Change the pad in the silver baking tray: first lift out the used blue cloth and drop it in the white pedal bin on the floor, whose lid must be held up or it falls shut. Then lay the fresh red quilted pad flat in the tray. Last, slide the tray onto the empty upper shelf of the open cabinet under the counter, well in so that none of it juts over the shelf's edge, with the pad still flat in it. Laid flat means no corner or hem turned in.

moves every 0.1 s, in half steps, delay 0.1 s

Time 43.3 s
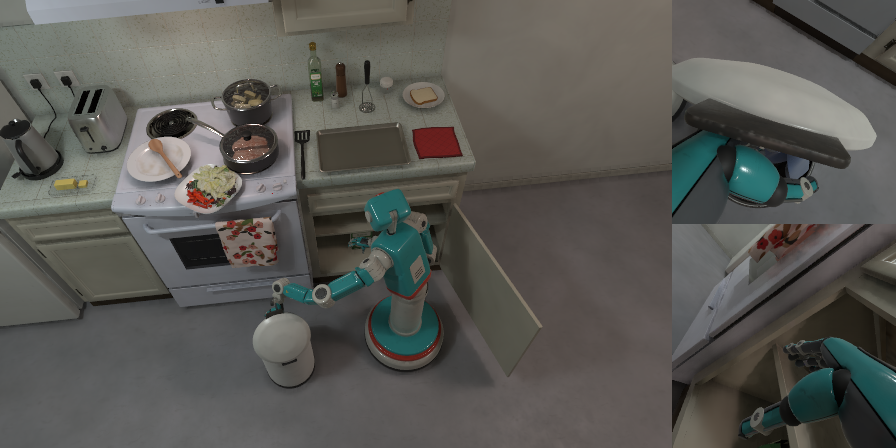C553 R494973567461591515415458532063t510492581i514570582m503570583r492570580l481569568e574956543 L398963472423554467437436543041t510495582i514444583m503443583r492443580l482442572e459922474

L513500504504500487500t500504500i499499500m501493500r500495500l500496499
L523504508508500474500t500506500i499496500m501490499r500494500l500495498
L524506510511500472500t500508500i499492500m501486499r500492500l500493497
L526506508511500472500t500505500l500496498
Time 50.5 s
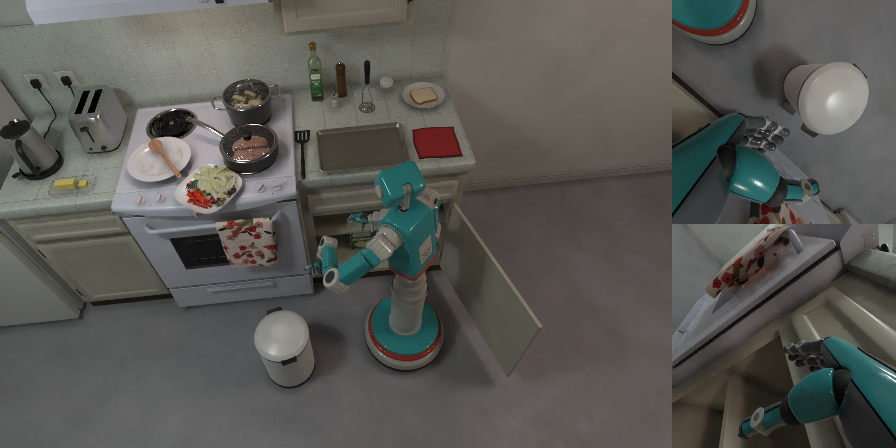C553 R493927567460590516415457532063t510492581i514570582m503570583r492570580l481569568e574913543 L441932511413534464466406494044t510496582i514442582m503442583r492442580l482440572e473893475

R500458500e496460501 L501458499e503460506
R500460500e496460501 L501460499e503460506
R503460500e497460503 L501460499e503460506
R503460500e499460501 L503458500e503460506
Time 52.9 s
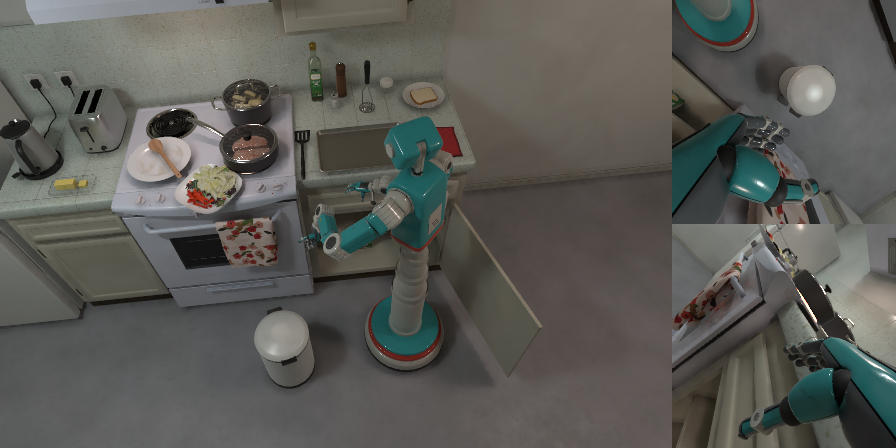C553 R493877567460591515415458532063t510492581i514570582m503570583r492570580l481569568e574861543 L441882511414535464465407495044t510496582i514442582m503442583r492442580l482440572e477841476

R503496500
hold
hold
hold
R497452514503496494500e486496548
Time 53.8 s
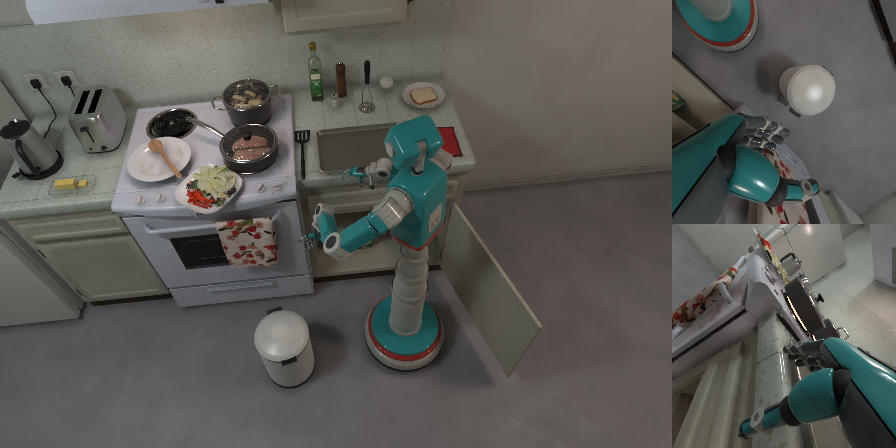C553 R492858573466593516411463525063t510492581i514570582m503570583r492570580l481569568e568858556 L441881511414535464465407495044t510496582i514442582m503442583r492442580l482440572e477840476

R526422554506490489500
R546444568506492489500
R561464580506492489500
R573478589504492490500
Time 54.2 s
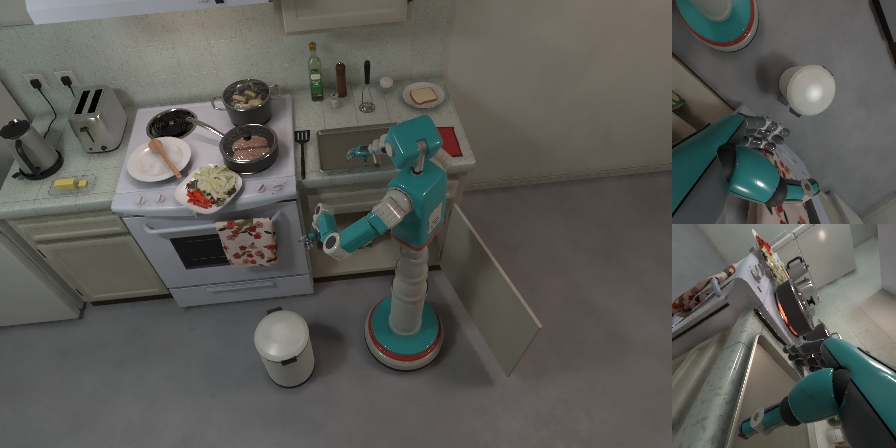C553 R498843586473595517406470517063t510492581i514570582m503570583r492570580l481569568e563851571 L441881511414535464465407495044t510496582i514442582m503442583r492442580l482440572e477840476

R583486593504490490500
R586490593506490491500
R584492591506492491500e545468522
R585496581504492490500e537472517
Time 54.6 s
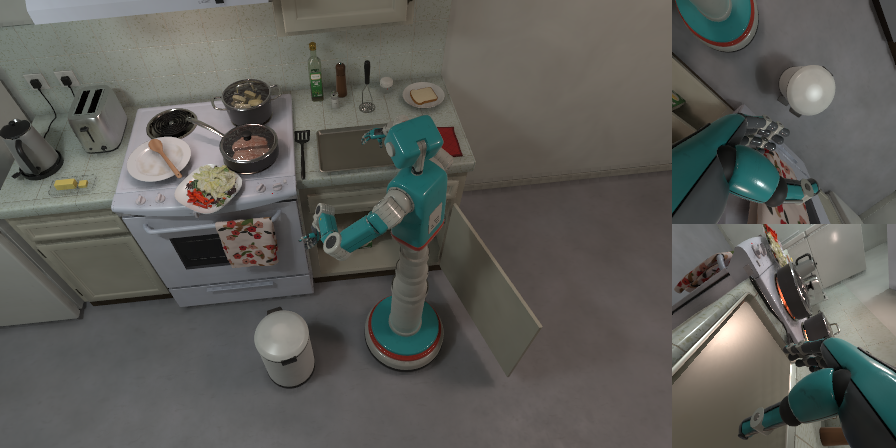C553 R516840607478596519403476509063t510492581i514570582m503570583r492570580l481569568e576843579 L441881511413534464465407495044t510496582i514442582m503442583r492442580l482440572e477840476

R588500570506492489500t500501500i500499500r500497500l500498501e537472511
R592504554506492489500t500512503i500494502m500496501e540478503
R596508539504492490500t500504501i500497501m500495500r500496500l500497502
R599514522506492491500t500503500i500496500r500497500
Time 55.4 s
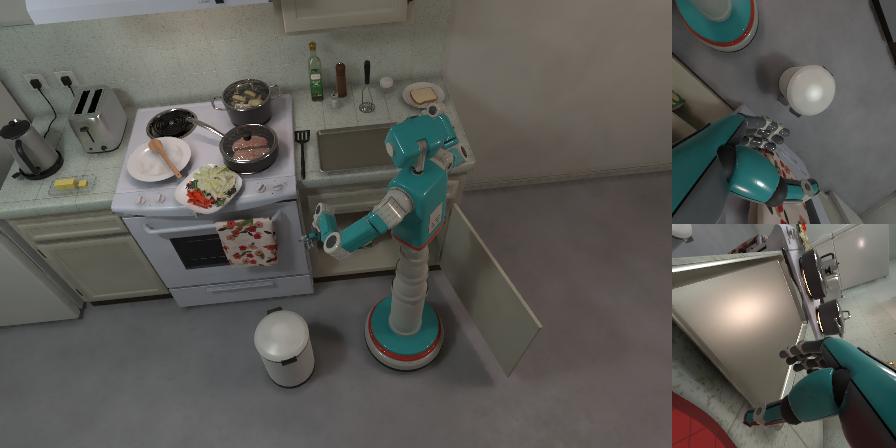C553 R557845625489597524401489497053t510499583i514562583m503563583r492562580l481564570e594837577 L441881511413534464465406495044t510496582i514442582m503442583r492442580l482440572e477840476

R595522501504492490500t500503500i500496500m500496500r500497500l500497501
R561514498t500505500i500496500l500497501
Rt500513500i500494501m500496500
Rt500502500i500499500m500499500
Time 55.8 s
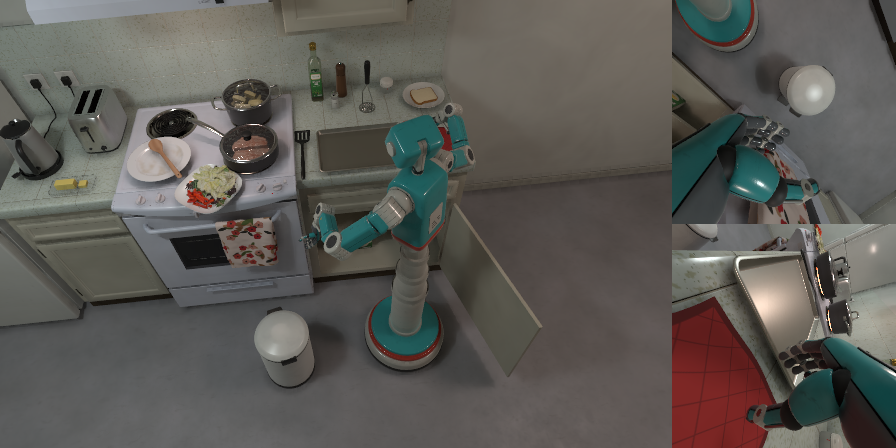C553 R573849626492596526400494493045t510503582i514558583m503558583r492559580l481560572e599836574 L442881511413534464465406495044t510496582i514442582m503442583r492442580l482440572e477840476

Rm500501500
Rm500502500
Rm500501500
R494514503
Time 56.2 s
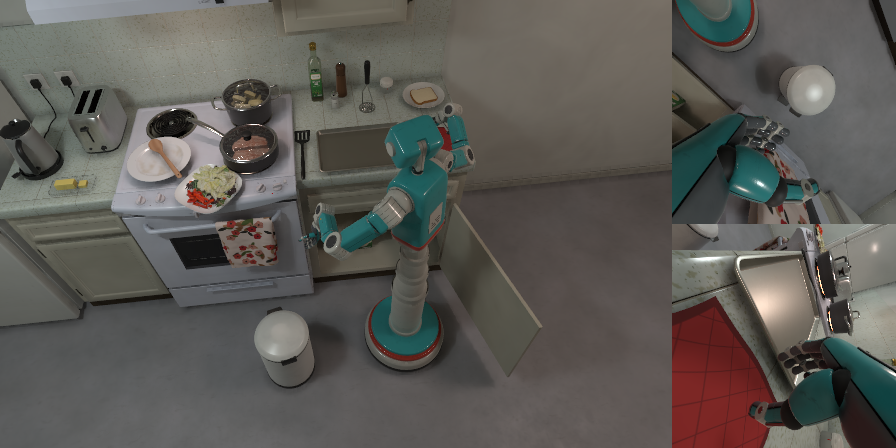C553 R573849626493596525400495493043t510504582i514558583m503558583r492558580l481559572e599836574 L441881511413534464465406495044t510496582i514442582m503442583r492442580l482440572e477840476

R479542513500498500500
R472556514
R475552512500498500500
R484540507
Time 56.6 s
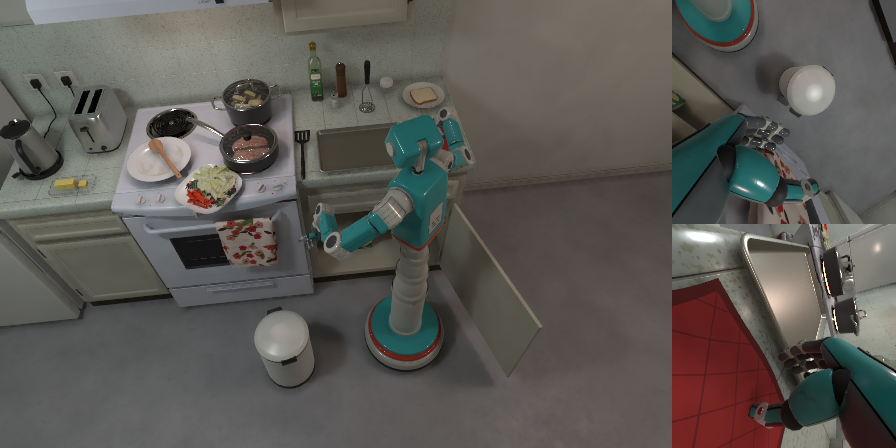C553 R569858629493597525400494492044t510504582i514558583m503558583r492558580l481559572e597837574 L441881511413534464465406495044t510496582i514442582m503442583r492442580l482440572e477840476

R494530500
R499520496
hold
R501508499500498500500t502505500i500494500m500495500r500495500l500494500
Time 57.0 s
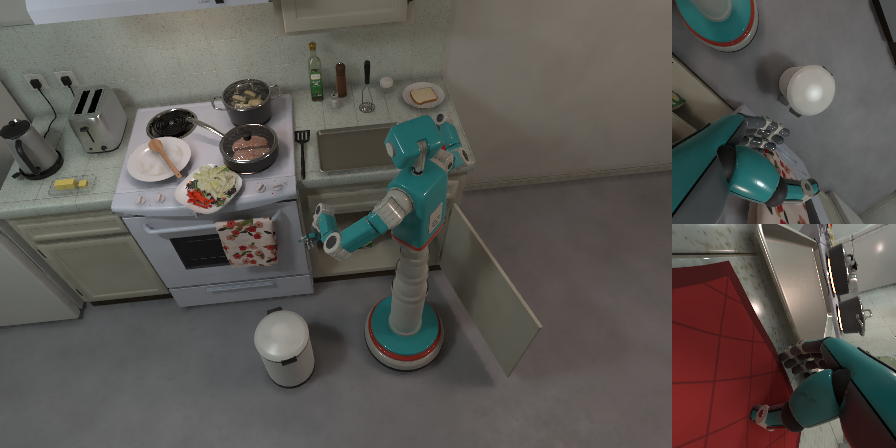C553 R567863629493596526400495491045t507503582i514557583m503558583r492558580l481559572e595839574 L441881510413535464465407495044t510496582i514442582m503442583r492442580l482440572e477840476

R501506501
Rm500495500r500495500
Rt503506500i500495500m500495500r500495500l500495500
Ri500495500m500495500r500495500l500494500
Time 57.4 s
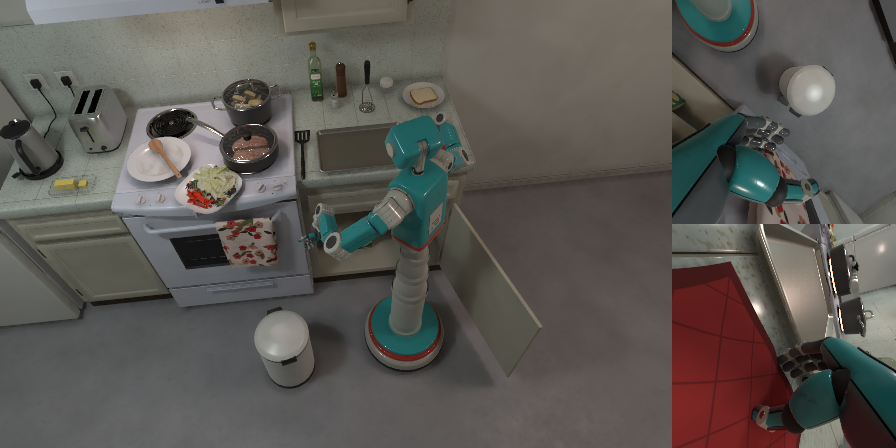C553 R567863629493596526401495491039t507504582i513553583m503553583r492553580l481553572e595839575 L441881511413535464465407495044t510496582i514442582m503442583r492442580l482440572e477840477

Rt503502501m500495500r500495500
Ri500495500m500495500r500495500l500495500
Rm500495500r500495500l500495500
Ri501496500m500495500r500495500l500495500
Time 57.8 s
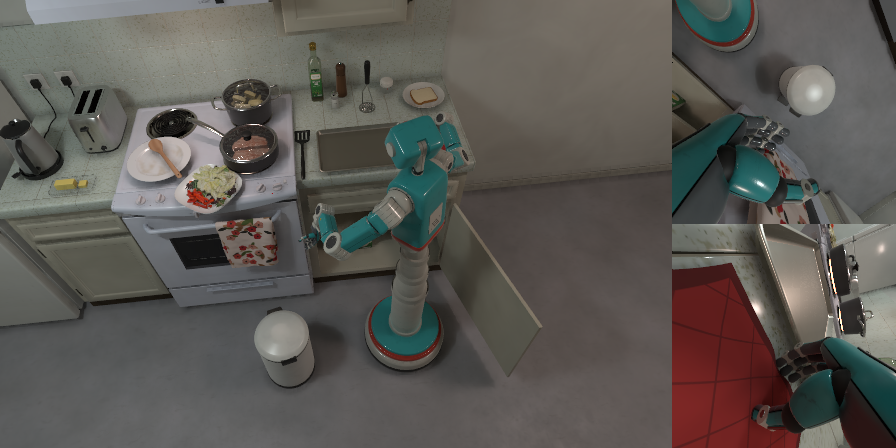C553 R567863629493596526401495491034t507504582i513548583m503547583r492547580l481546572e595839575 L441881511414535464465407495044t510496582i514442582m503442583r492442580l482440572e477840477

Rt503501500i501496500m500495500r500495500l500495500
Ri500496500m500495500r500495500l500495500
Ri500496500m500495500r500495500l500495500
Ri500496501m500495500r500495500l501495500
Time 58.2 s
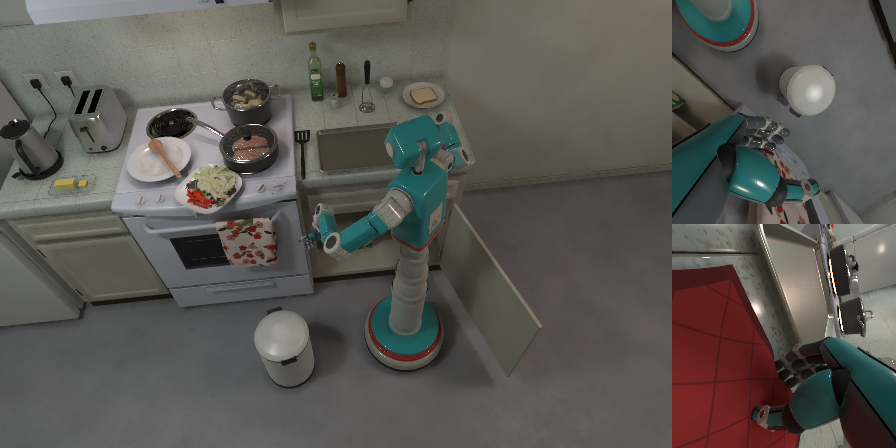C553 R567863629493596526401495491029t507503582i514544582m503541583r492541580l481540572e595839575 L441881511414535464465407495044t510496582i514442582m503442583r492442580l482440572e477840476

Ri500496501m500495500r500495500l501495500
Ri500495500m500495500r500495500l500495500
Ri500494500m500494500r500495500l500495500
Ri500499499m500494499r500495500l501495500
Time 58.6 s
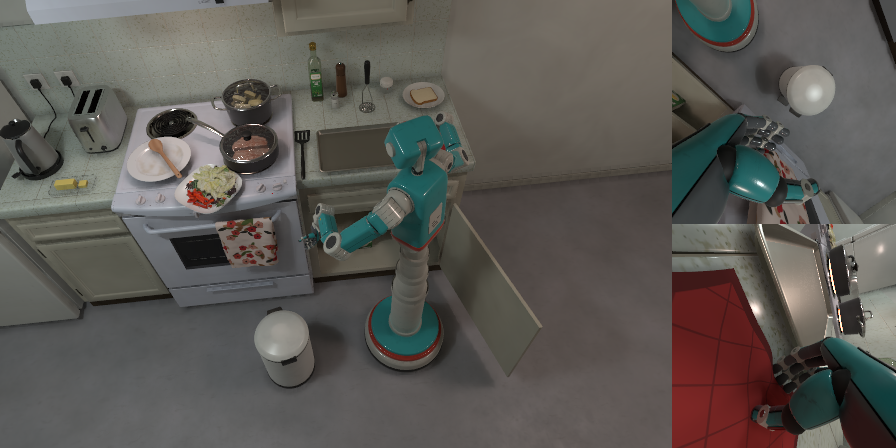C553 R567863629493596526401495491024t507503582i513540583m503535583r492535581l482534572e595839575 L441881511414535464465407495044t510496582i514442582m503442583r492442580l482440572e477840476

Rm500494500r500494500
Rt503509500i500496499m500499499l501498500
Rt503517499i500492498m500498498
Rt504526495i500487496m501496496
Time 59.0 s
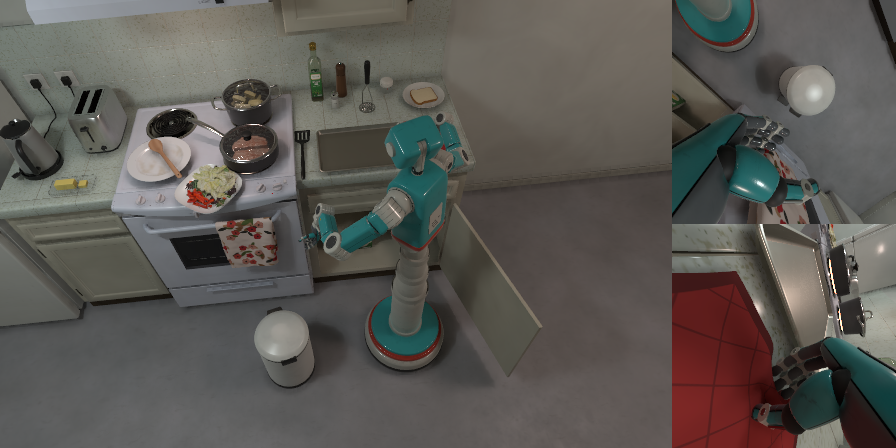C553 R567863629493596526401495491018t507505582i513536582m503530583r492529581l482530572e595839575 L441881511413535464465407495044t510496582i514442582m503442583r492442580l482440572e477840476

Rt505526494i499488495m501494497
Rt505520494i499491497m500494498
Rt505519494m500493498
Rt505520494i498492497
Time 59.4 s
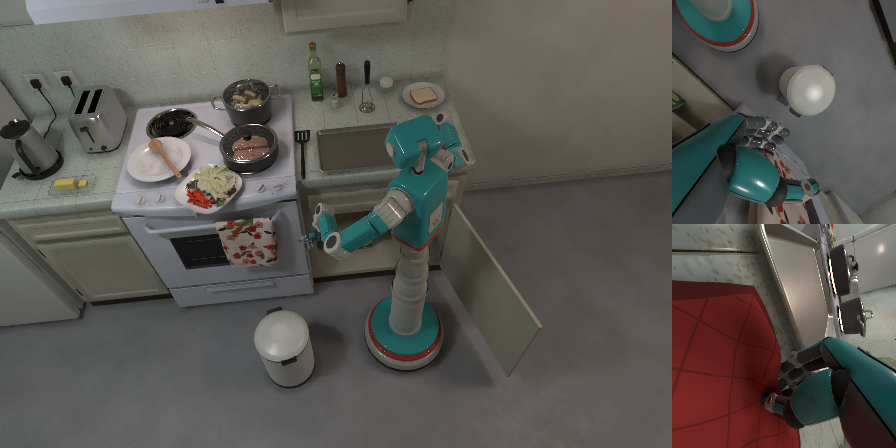C553 R567863629493596526401495491003t506516581i514528581m503529582r492529581l483530572e595839575 L441881511413535464465407495044t510496582i514442582m503442583r492442580l482440572e477840477

Ri499491495
Rt505521493i499491495m501494497
R503502497t505523492i498490494
R501496499
R501488499
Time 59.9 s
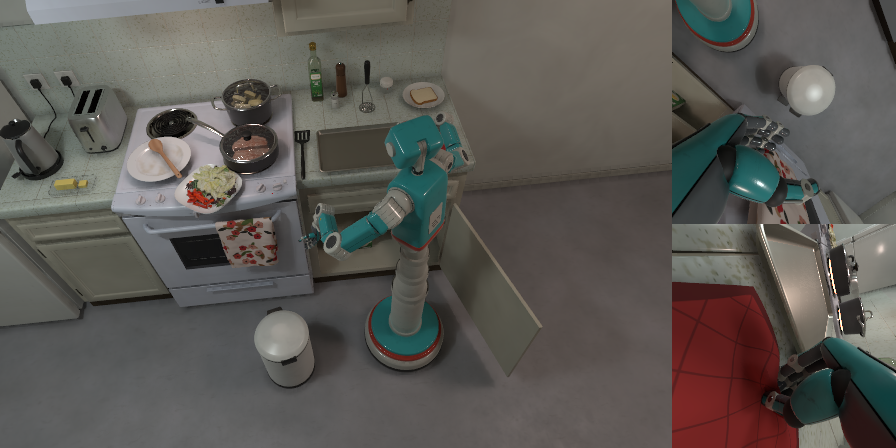C553 R567863629493596526401495491002t506516581i514527581m502528582r492529581l483530572e595839575 L441881511414535464465407495044t510496582i514442582m503442583r492442580l482440572e477840476

R503478497
R503468497
R501460496
R500452497
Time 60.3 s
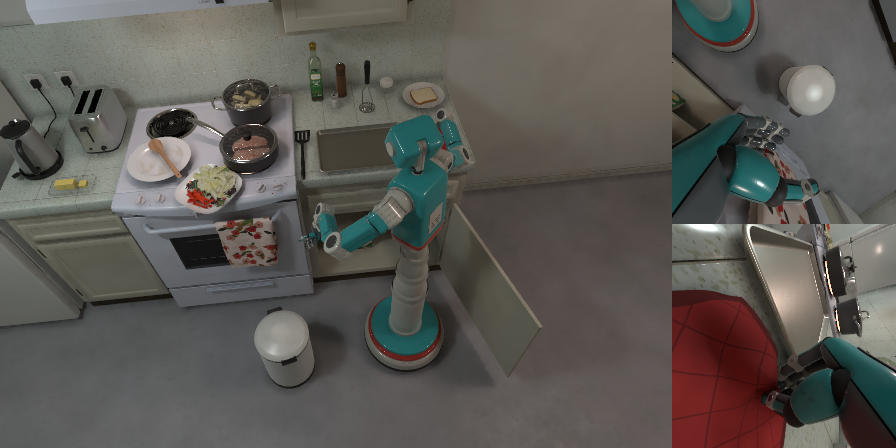C553 R567858630493596525401495491002t507516581i514527581m502529583r492529581l483530572e596838575 L441881511413534464465406495044t510496582i514442582m503442583r492442580l482440572e477840476

R500448497
R500448497
R501460496
R501480496
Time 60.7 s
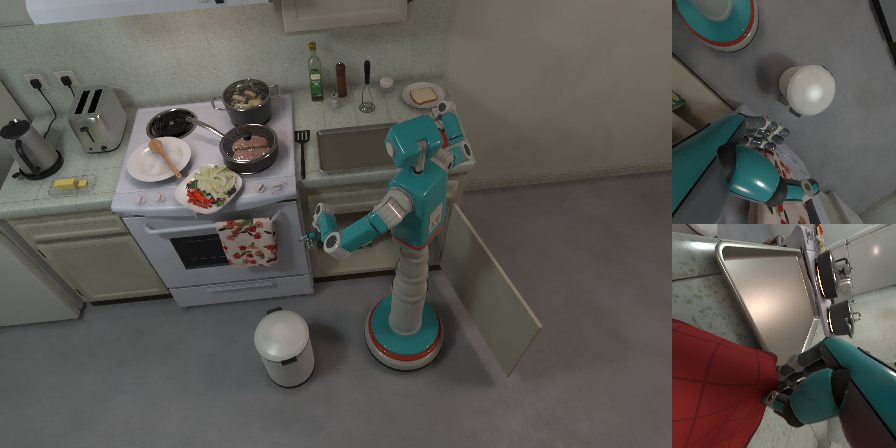C553 R567848630493596525401495491002t507516581i514527581m502529583r492529581l483530572e597834578 L441881511413534464465406495044t510496582i514442582m503442583r492442580l482440572e477840476

hold
hold
R500498497
hold
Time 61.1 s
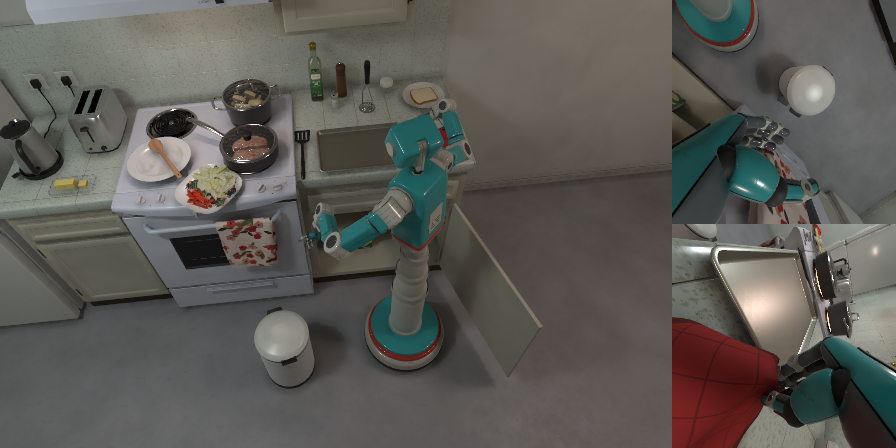C553 R567847630493596525401495491002t507516581i514527581m502529583r492529581l483530572e597833578 L441881511413534464465406495044t510496582i514442582m503442583r492442580l482440572e477840476

hold
hold
hold
hold
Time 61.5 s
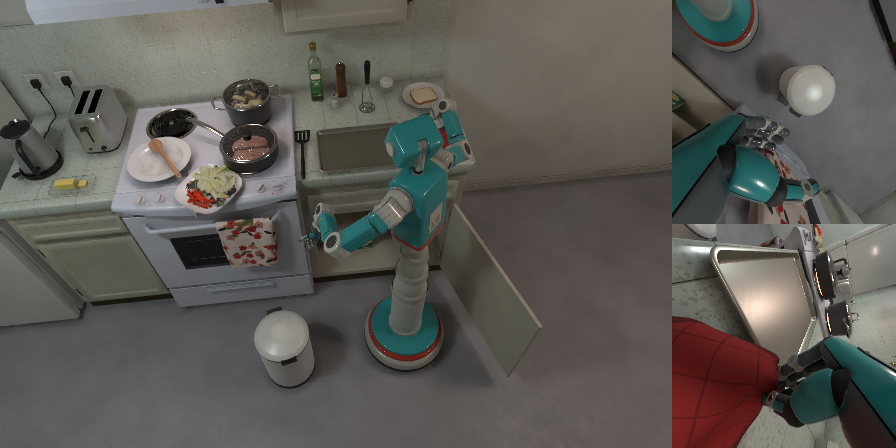C553 R567846630492596525401495491002t507516581i514527581m502529583r492529581l483530572e597833578 L441881511413534464465406495044t510496582i514442582m503442583r492442580l482440572e477840476

hold
hold
hold
hold
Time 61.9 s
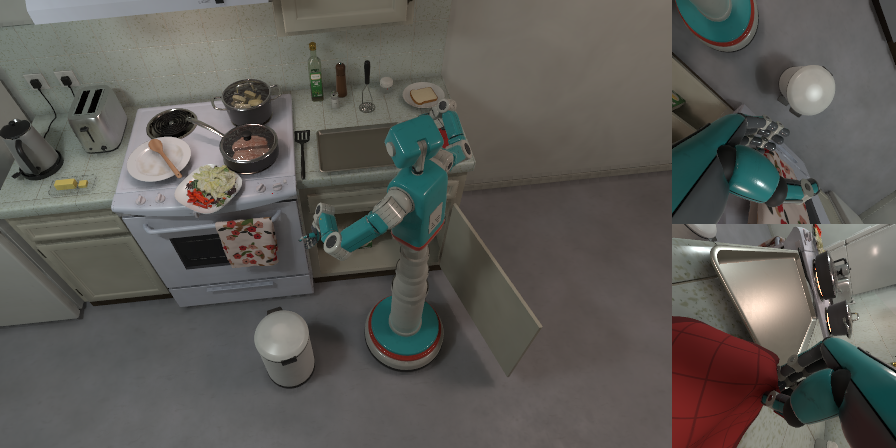C553 R567846630492596525401495491002t507516581i514527581m502529583r492529581l483530572e597833578 L441881511413534464465406495044t510496582i514442582m503442583r492442580l482440572e477840476

hold
R462496496
R425496496499500499500
R411496496
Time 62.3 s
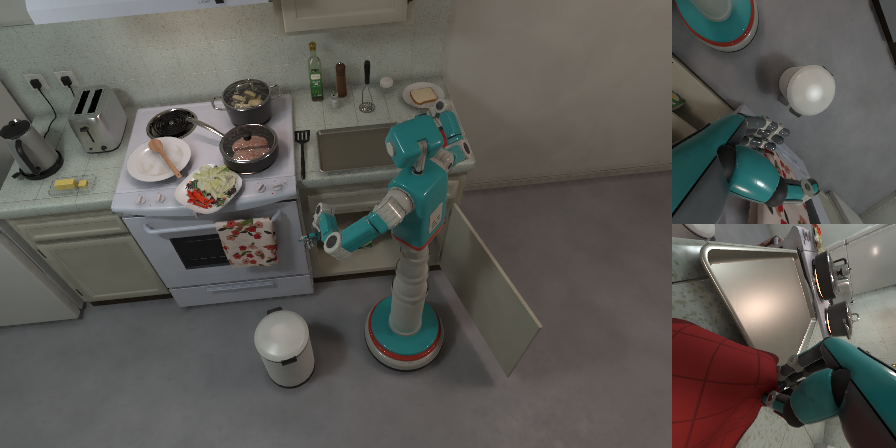C553 R562846629493597525401495491002t507516581i514527581m502529583r492529581l483530572e596833579 L442881511413534464465406495044t510496582i514442582m503442583r492442580l482440572e477840476

R411496496500502497500
R411494496
R411494496500500500500
R411496496500500500500e437500525
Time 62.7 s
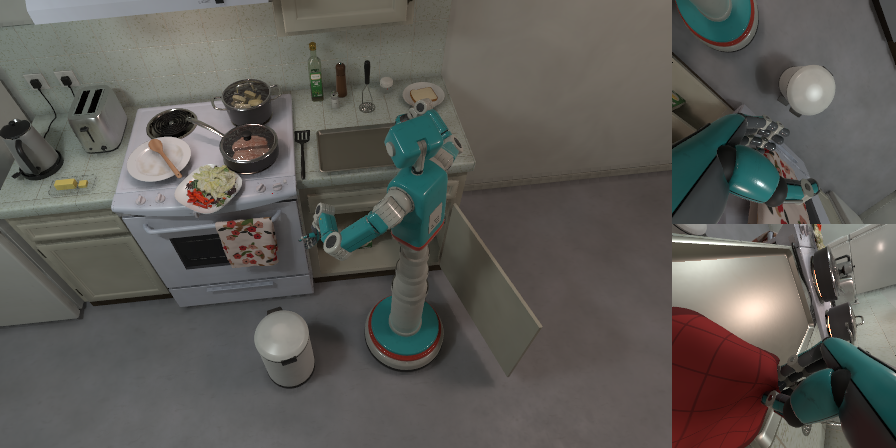C553 R543846629495597525400497491002t507516581i514527581m502529583r492529581l483530572e589832583 L441881511413534464465406495044t510496582i514442582m503442583r492442580l482440572e477840476

R411496496499500499500
R412496498
R412498501
R412500504
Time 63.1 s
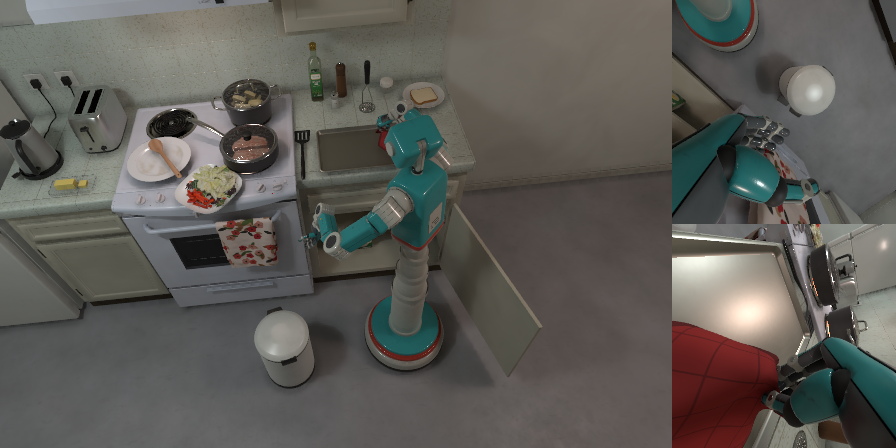C553 R523845630496597524400497491002t507516581i514527581m502529583r492529581l483530572e576832588 L441881511413534464465407495044t510496582i514442582m503442583r492442580l482440572e477840476

R419502502
R448512493
R479524482
R501530476
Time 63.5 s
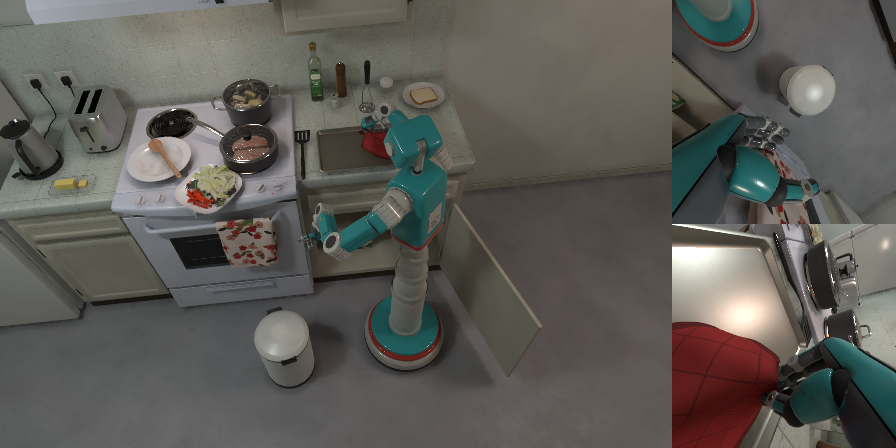C553 R509848630495597524400497491002t507516581i514527581m502529583r492529581l483530572e562830589 L441881511414535464465407495044t510496582i514442582m503442583r492442580l482440572e477840476

R508534474
R507534479
R503534486
R494532492
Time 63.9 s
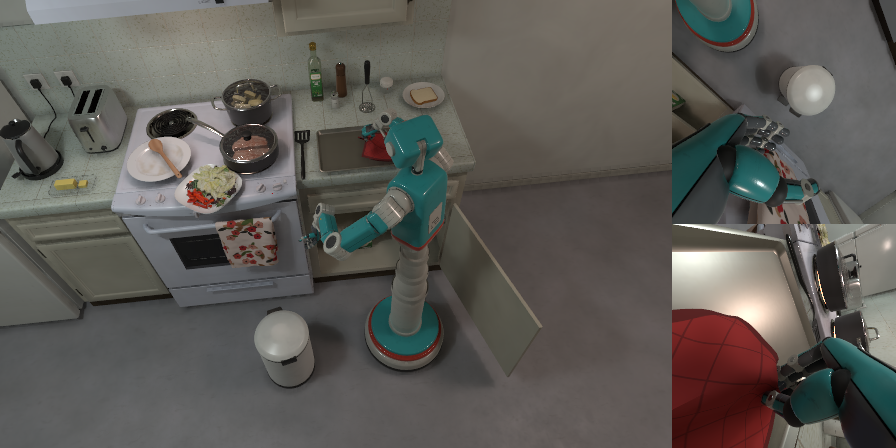C553 R509855625495597524400497491002t507516581i514527581m502529583r492529581l483530572e565835586 L441881511413534464465406495044t510496582i514442582m503442583r492442580l482440572e477840476

R489528494
R479518496
R469508497
R462504496
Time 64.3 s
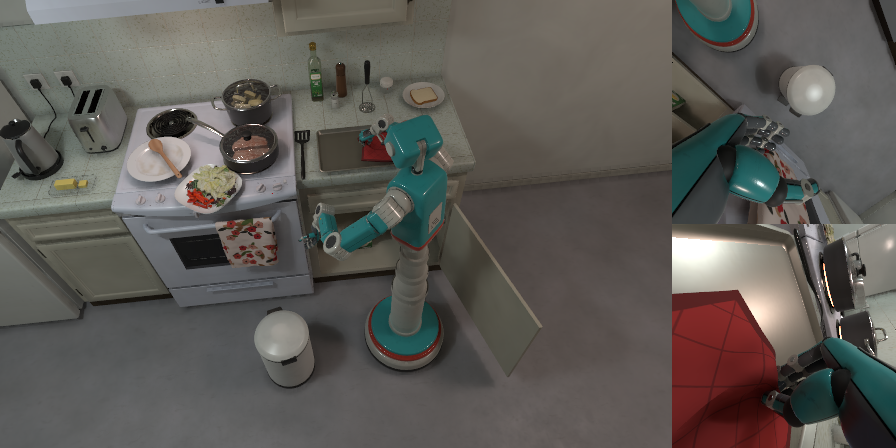C553 R506860625495597524400497491002t507516581i514527581m502529583r492529581l483530572e563837585 L441881511413534464465407495044t510496582i514442582m503442583r492442580l482440572e477840476

R460502497
R462504496
R466504497
R480500497
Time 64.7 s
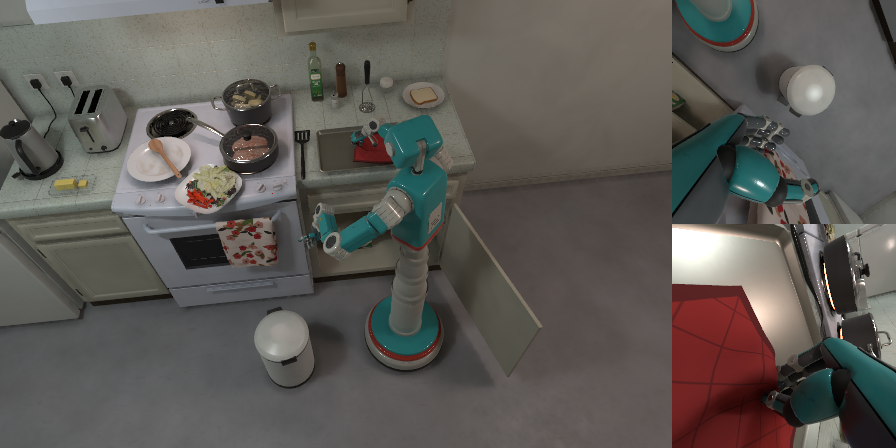C553 R497862625495597524400497491002t506516581i514527581m502529583r492529581l483530572e555835585 L441881511413535464465407495044t510496582i514442582m503442583r492442580l482440572e477840476

R494500497
hold
hold
R500498497i498491495l499501500
R497500497t505519495i499496498m501498498r500502500l499502500
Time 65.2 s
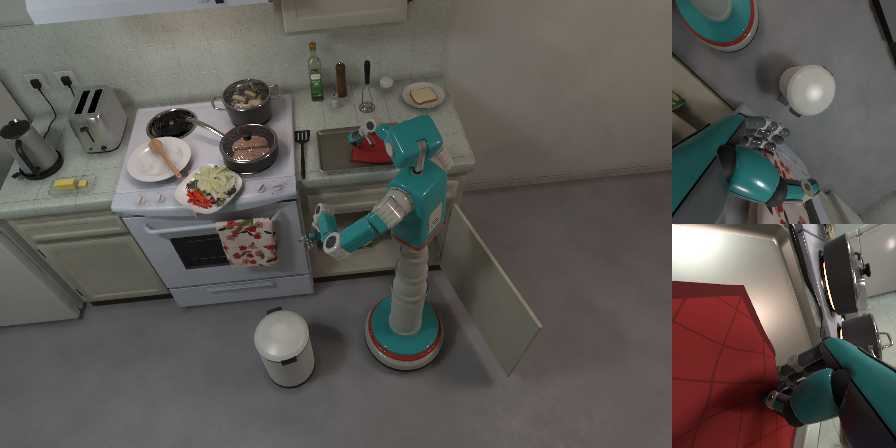C553 R495862625495597524400497491002t506516581i514527581m502529583r492529581l483530572e553834584 L441881511413535464465407495044t510496582i514442582m503442583r492442580l482440572e477840476

R496500496t504509499i500507501m500508500r499508500l498510501
R497498497t503505501i500511502m500511500r499511500l499511500
R497498497t503496501i500518502m500516500r500515500l499517500
R496498496t503499501i499513500m500511500r500508500l499508499
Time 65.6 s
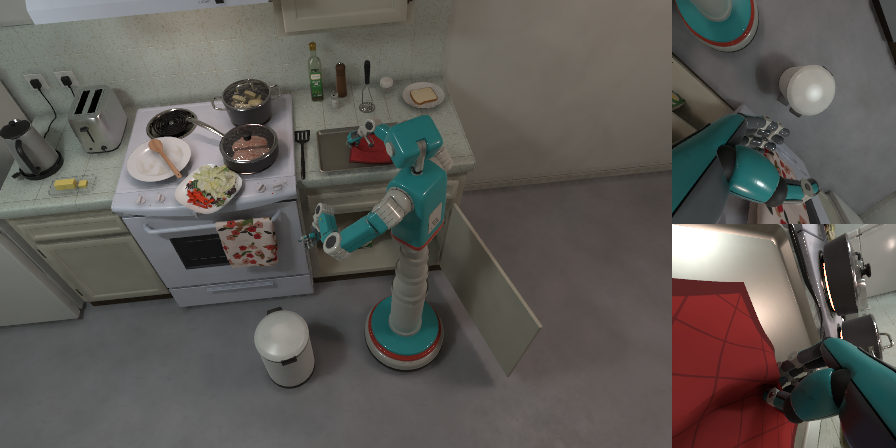C553 R494862625495597524400497491005t507520582i514534582m502535583r491535581l482536574e551833584 L441881511413535464465407495044t510496582i514442582m503442583r492442580l482440572e477840476

R496498496t503489500i499515499m500513500r501509500l499512499
R497500497t503495500i500503500m500503500r501504499l500504499
R497500497t502486499i500509500m500509500r501512499l501512499
R497498494t502490499i501502500m500503500r500506500l501506500
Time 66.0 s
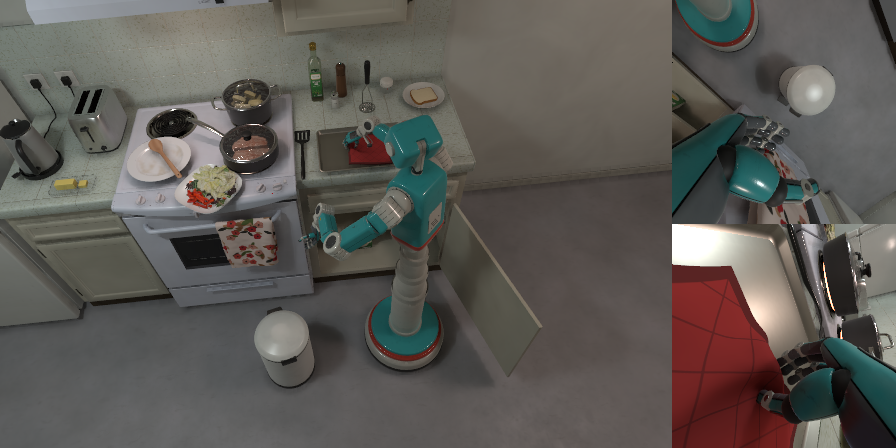C553 R492862625495597524400497491027t510513582i513550583m502550583r492547581l481549572e550832584 L441881511413535464465407495044t510496582i514442582m503442583r492442580l482440572e477840476

R497498494t502484498i500509500m500510500r500511500l501509499
R497500497t501487498r500507500
Rt501490498
R503494497t500490499i500506500m500506500r500507500l500505499
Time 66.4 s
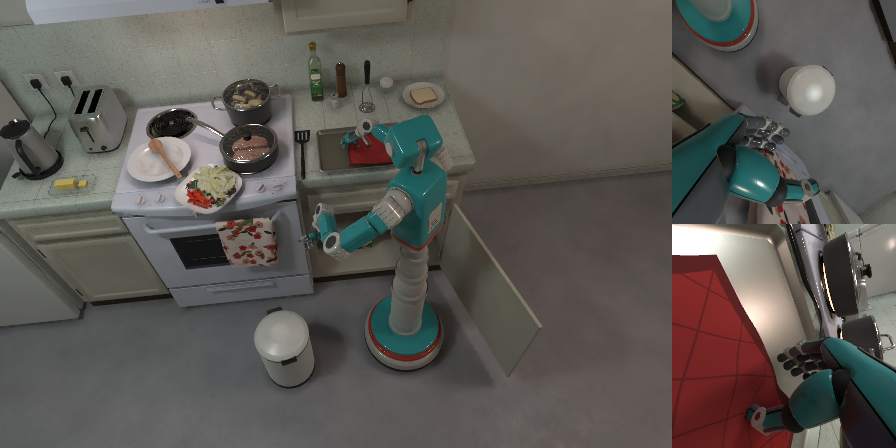C553 R491862624495597524400497491049t511499581i514558583m502558583r492558580l482558572e549832584 L441881511413535464465407495044t510496582i514442582m503442583r492442580l482440572e477840476

R504478490r500505500
R504462484t499498501i500506500m500507500r500507500l500505498
R506454483t499502501i500506499m500506499r500505500l499505497
R504456484t499504501i500504499r500504500
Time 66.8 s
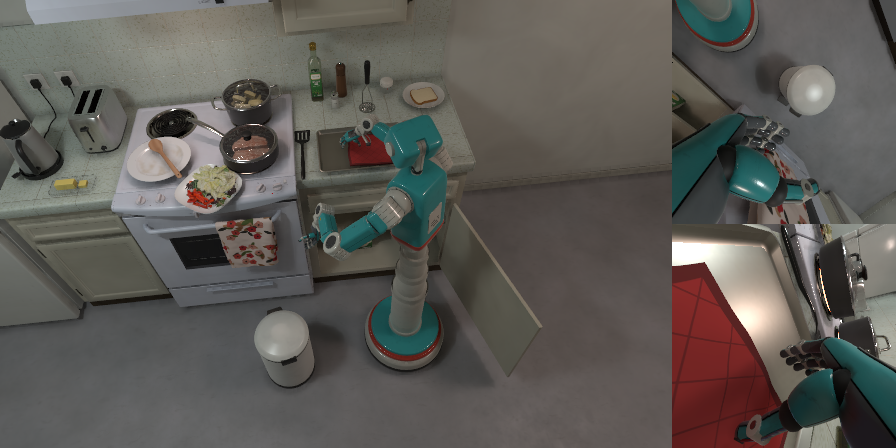C553 R491858623495597524400497491063t511489580i514564583m502564583r492565580l482563570e550832584 L441881511413535464465407495044t510496582i514442582m503442583r492442580l482440572e477840476

R503472489t499503501m500502500l499504498
R503488494
hold
hold
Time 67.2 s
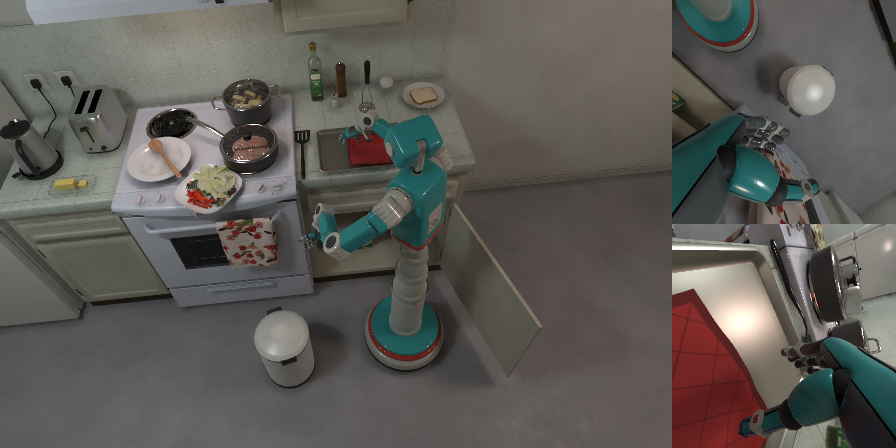C553 R491852621495597524400497491063t510493581i514566583m502568583r492568580l482566569e551831585 L441881511413535464465407495044t510496582i514442582m503442583r492442580l482440572e477840476

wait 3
R504500499
hold
hold
R503498497
hold
R514500480i500503499m500501500r500501500l500502499
R536504446503502500500
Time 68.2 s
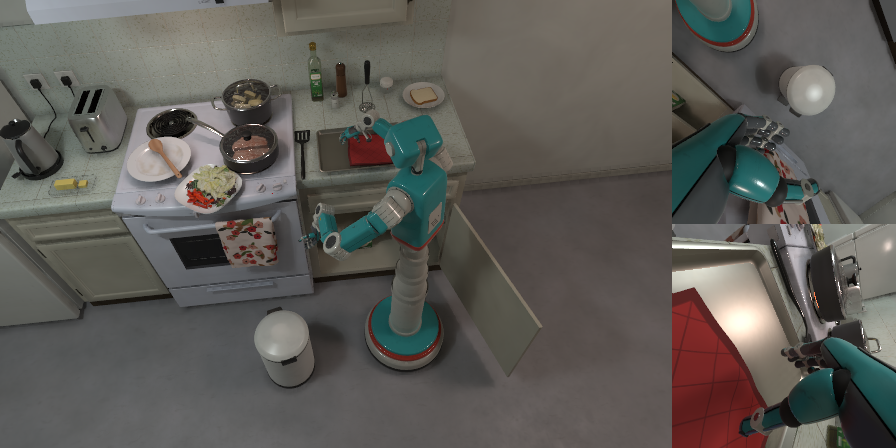C553 R491852622495597524400497491063t510493582i514565583m502568583r492568580l482566569e551831585 L441881511413535464465407495044t510496582i514442582m503442583r492442580l482440572e477840476

R552508422503504500500t500499500i500504499r500501500l500502499
R557510413500504500500
R552514422500504500500m500501500r500501500
R539520437
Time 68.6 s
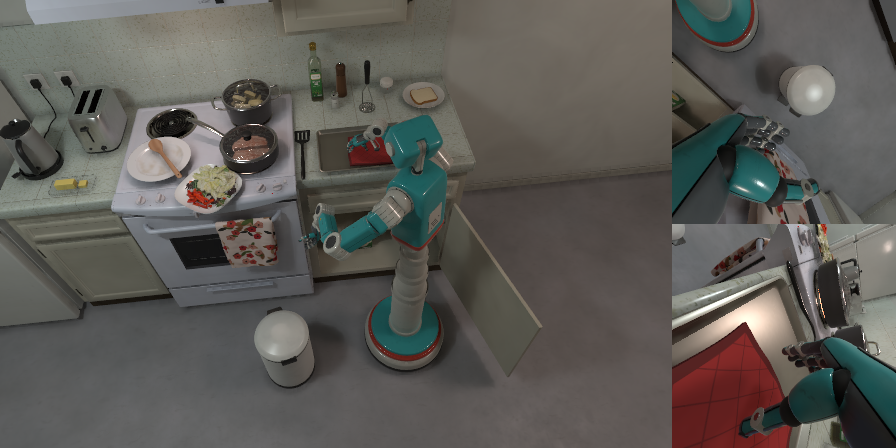C553 R501853608496597525400497493063t510493581i514568582m502569583r492570580l482568568e564841582 L441881511413534464465407495044t510496582i514442582m503442583r492442580l482440572e477840476

R525528457500502500500
R513536479e514522477
R505532477
R504516459497500500500
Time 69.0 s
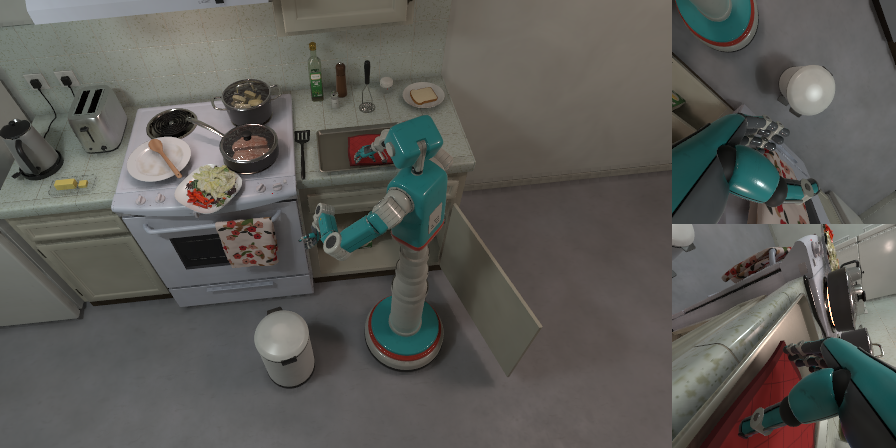C553 R506859598496597526400497495063t510493581i514569582m502570583r492570580l482568568e572846577 L441881511413535464465407495044t510496582i514442582m503442583r492442580l482440572e477840476

R505502446494500500500
R507498442
R505498441496500499500
R504498439494500500500i502500500
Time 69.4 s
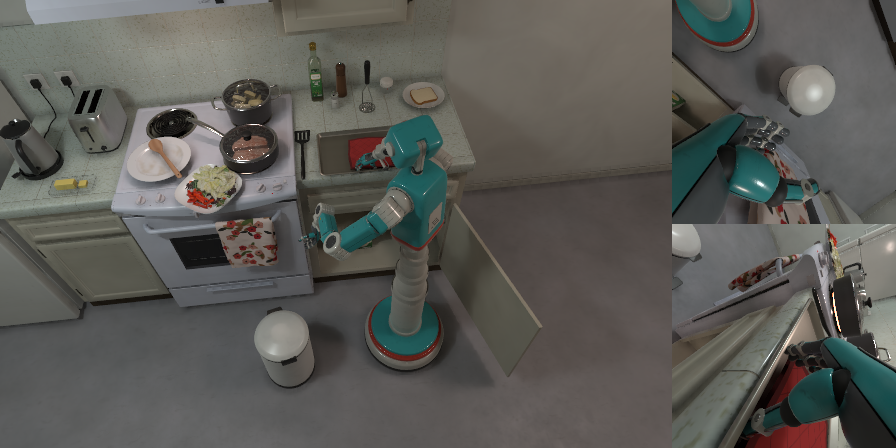C553 R507861589496597523400497495063t509493581i513569582m502570583r492570580l482568568e573849573 L441881511413535464465407495044t510496582i514442582m503442583r492442580l482440572e477840476

R505500441494500500500t502499500
R505500441494500500500
R505498455
R504498476
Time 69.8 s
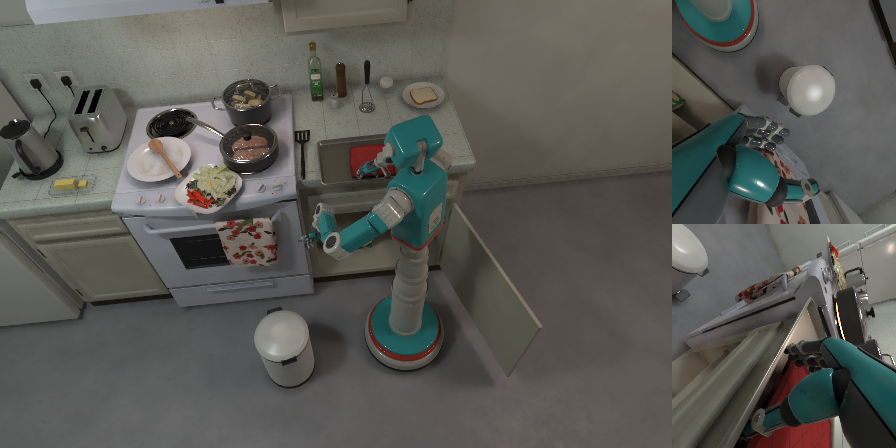C553 R508861576496598520400497496063t509492581i514569582m502570583r492570580l482568568e573852569 L441881511413535464465407495044t510496582i514442582m503442583r492442580l482440572e477840476

Ri501501500
R501500499t502500500
hold
R501486501 L500494517504510504500
